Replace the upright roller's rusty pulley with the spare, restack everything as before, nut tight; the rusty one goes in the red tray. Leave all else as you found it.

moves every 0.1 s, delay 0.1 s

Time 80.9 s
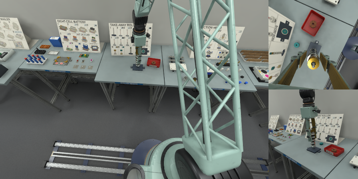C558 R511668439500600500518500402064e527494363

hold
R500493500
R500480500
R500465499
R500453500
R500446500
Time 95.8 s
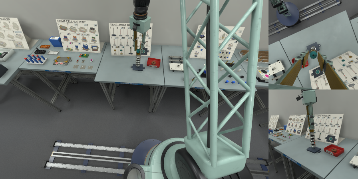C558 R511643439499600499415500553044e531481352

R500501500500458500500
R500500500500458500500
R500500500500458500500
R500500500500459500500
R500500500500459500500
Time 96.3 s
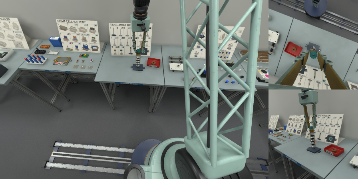C558 R511643439499600499402499479044e530482352

R500500500500458500500
R500500500500458501500
R500500500500458501500
R501500500501458500500
R500500500501459500500
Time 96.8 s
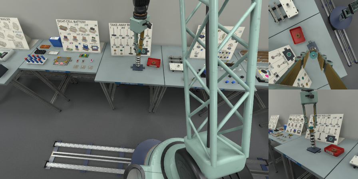C558 R511643439500600498444498417044e530482352

R499500500500459500500
R500500501500458500500
R500500500500458500500
R500500499500459501500
R500500500500459501500
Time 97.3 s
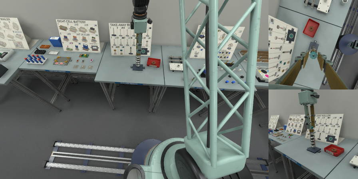C558 R511643439500600499517499401044e530482352

R500500500500458500500
R500500500501458500500
R500500500500458500500
R501500500500458500500
R500500501500458501500
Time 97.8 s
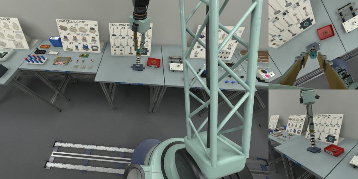C558 R511643439500600499585499447044e530481352

R500500500500459501500
R500500500500466500480
R500500500500485500500
R500500500500507500500
R500500500500527500500
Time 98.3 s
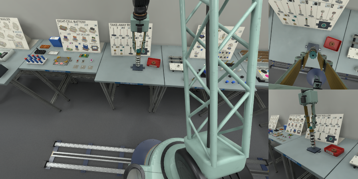C558 R511643439500600499600500497040e530481352

R501500500500538500500
R501500500500543500500
R501500501500543499500
R500500501500542499500
R500500501500542499500
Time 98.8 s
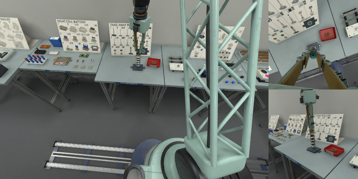C558 R511643439500600499579500439034e530481352

R501500501500543499500
R501500501500543499500
R501500501500542499500
R500500501499542499500
R500500501499542500500
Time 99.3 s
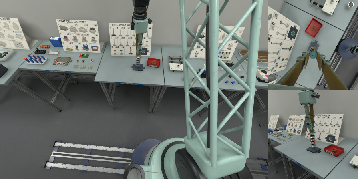C558 R511643439500600500515500401034e530481352

R500500501499542500500
R500500501500542500500
R500500501499542499500
R501500501499542500500
R500500501500542500500
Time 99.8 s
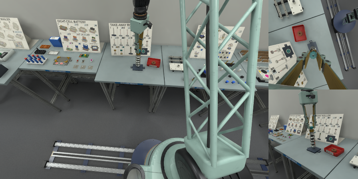C558 R511643439500600499442499418034e530482352

R501500501500543500500
R500500501500543500500
R501500501500542500500
R501500501500542500500
R501500501500542500500
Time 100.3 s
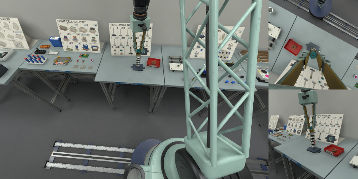C558 R511643439499600499402499481034e530482352

R501500501500542500500
R501500501500542500500
R501500501499542499500
R501500501500542499500
R501500501500542499500
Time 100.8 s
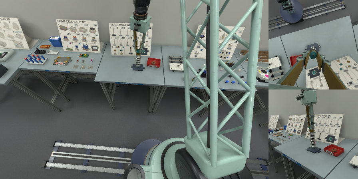C558 R511643439499600499416500554034e531482352

R501500501500542499500
R501500501500542499500
R501500501500542499500
R501500501499542499500
R501500501499542500500
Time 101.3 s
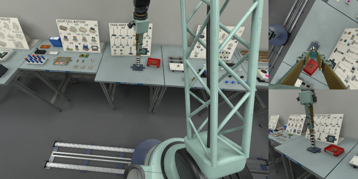C558 R511643439499600500477500597034e531481352

R501500501499542500500
R501500501499542499500
R501500501499542499500
R501500501499542500500
R501500501500542500500
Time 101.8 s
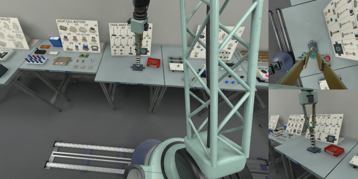C558 R511643439500600500551500586034e530481352

R501500501500542500500
R501500501499535500500
R501500501500519500500
hold
hold
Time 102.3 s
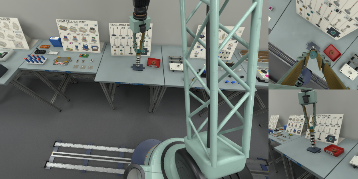C558 R511643439500600500591500541034e530481352

R501500501500494500510
R501500501500487500500
R501500501500475500500
R501500500500464500500
R500500500500458500500
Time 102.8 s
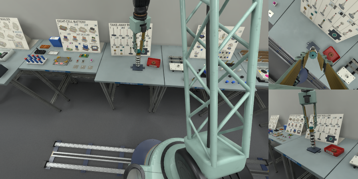C558 R511643439499600500578501562044e530481352

R500500500500457500500
R500500500500458501500
R500500499500458501500
R500500500500459500500
R499500500500458500500
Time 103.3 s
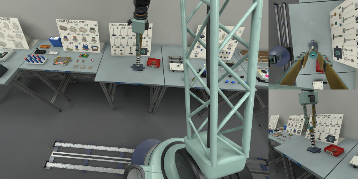C558 R511643439499600499520501598044e531482352

R500500500500458500500
R501500500500458501500
R500500500500459501500
R500500500500459500500
R500500500501458500500
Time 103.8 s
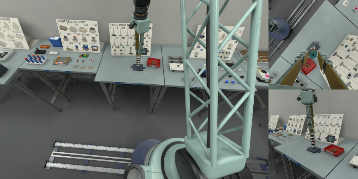C558 R511643439499600499441500581044e531482352

R500500500501458500500
R500500500500458500500
R500500500500458500500
R500500500500458500500
R500500499500459500500
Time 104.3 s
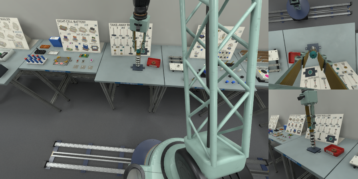C558 R511643439499600499403500524044e531482352

R500500500500459500500
R500501500500458500500
R500500500500458501500
R500500500500458501500
R500500500500459500500
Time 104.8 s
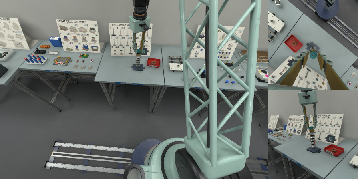C558 R511643439500600499413499450044e530482352

R500500500500459500500
R500500500500458500500
R501500500500458500500
R500500500500458500500
R499500500500458501500
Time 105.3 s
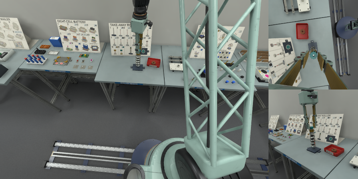C558 R511643439500600499472499404044e530482353

R500500500500458501500
R500500500501459500500
R500500500501459500500
R500500500500458500500
R501500500500458501500
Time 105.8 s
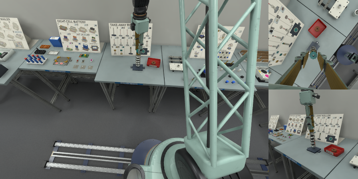C558 R511643439500600499546499411044e530482352

R500500500500458501500
R500500500500458500500
R500500500500459500500
R500500500500459500500
R500500500500465501480
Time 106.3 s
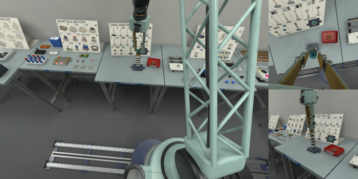C558 R511644439500600499597500475044e530482352

R499500500500485500500
R500500500500508500500
R500500500500527500500
R501500500500538500500
R501500500500542499500
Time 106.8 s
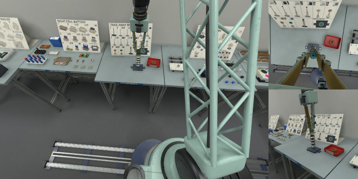C558 R511643439500600499598500480034e530482352

R501500500500543499500
R500500500500542500500
R500500500500542499500
R500500500500542499500
R500500501499542500500
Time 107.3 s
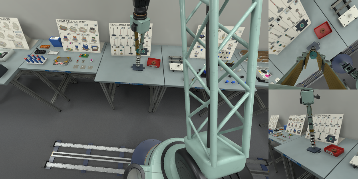C558 R511644439500600500557500418034e530482352

R500500501499541500500
R500500501499542500500
R500500501500542499500
R500500501499542499500
R500500501499542499500
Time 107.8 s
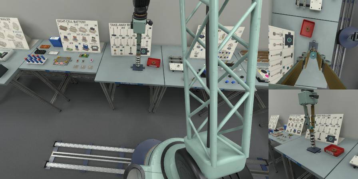C558 R511644439500600499484499401034e530482352

R500500501499542500500
R500500501500542500500
R500500501500541500500
R500500501500541500500
R501500501500542500500
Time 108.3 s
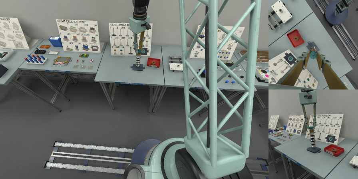C558 R511644439500600499420499440034e530482352

R500500502500542500500
R501500502500542500500
R501500502500542500500
R501500502500542500500
R501500502500542500500
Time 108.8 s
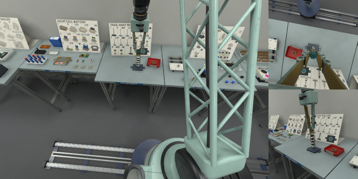C558 R511644439499600499402499519034e531482353

R501500502500542500500
R501500501500542499500
R501500501500542499500
R501500501500542499500
R501500501500542499500
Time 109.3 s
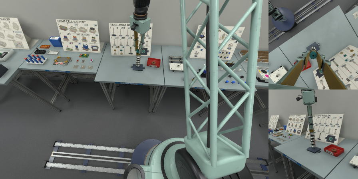C558 R511644439499600499437500577034e531482352

R501500501500542499500
R501500501499541499500
R501500501499541500500
R501500501499542500500
R502500501499542499500
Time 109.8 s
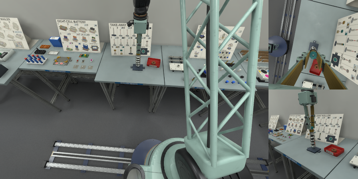C558 R511644439499600500507500600034e531481352

R501500501499542499500
R501500501499542500500
R501500501500542500500
R501500501499541500500
R501500501499534500500
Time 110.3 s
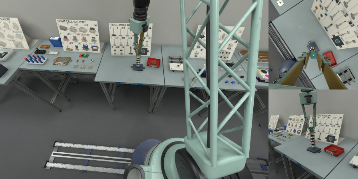C558 R511644439499600500575500567034e530481352

R501500501500518500500
hold
R501500500500500500500
hold
R500500500
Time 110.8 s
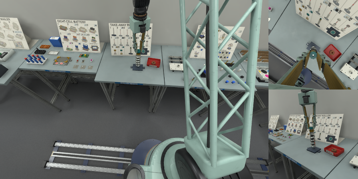C558 R511644439499600500592501540034e530482352

hold
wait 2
R501500500500494500510
R501500500500487500500
R501500500500475500500
R501500501500464500500
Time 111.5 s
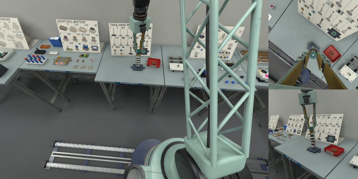C558 R511644439499600500588501548038e530482352

R500500500500459500500
R500500500500458500500
R500500500500458501500
R500500500500458501500
R500500500500458500500
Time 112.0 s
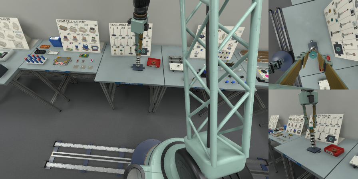C558 R511644439499600500535501594044e531482352

R500500500501458500500
R500500500500458500500
R501500500500458500500
R500500500500459501500
R500500500500459501500
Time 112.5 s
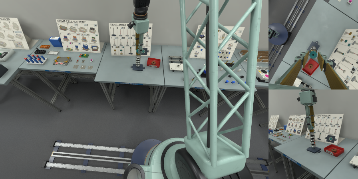C558 R511644439499600499460500592044e531482352

R500500500500458500500
R499500500500458500500
R500500500500458500500
R501500500500458500500
R500501500500458500500
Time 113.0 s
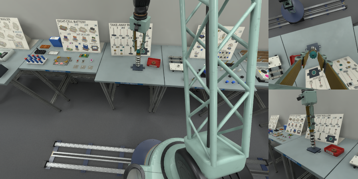C558 R511644439499600499408500539044e531482353

R499500500500459501500
R500500500500459501500
R501500500500458500500
R500500500501458500500
R499500500501458500500
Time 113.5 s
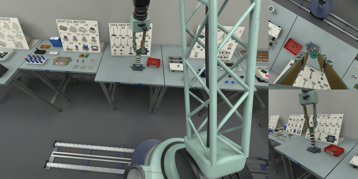C558 R511644439500600498406499465044e530482353

R500500499500459500500
R500500500500459500500
R500500500500458500500
R500499500500458501500
R500500500500458501500
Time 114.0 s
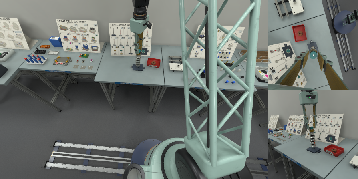C558 R511644439500600499457499410044e530482353

R501501500500458500500
R500500500500458500500
R500499500500459500500
R500500500500459500500
R500501500501458501500
